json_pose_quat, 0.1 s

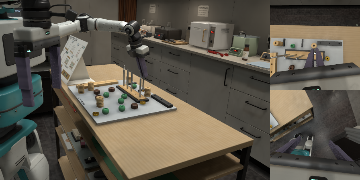R 318 -194 274, 0 0 -100, 0 -100 0, 128. L 481 515 147, 23 25 -94, 74 -67 1, 9. Base. Camera 655 -749 493, -16 93 -32, 98 18 3
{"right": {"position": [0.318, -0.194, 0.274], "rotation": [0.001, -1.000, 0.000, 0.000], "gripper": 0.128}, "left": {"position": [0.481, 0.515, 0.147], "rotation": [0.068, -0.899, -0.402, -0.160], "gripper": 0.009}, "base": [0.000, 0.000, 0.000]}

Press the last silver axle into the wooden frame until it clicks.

{"right": {"position": [0.317, -0.195, 0.274], "rotation": [0.000, -1.000, 0.000, 0.000]}, "left": {"position": [0.449, 0.519, 0.144], "rotation": [0.070, -0.899, -0.403, -0.157], "gripper": 0.000}}
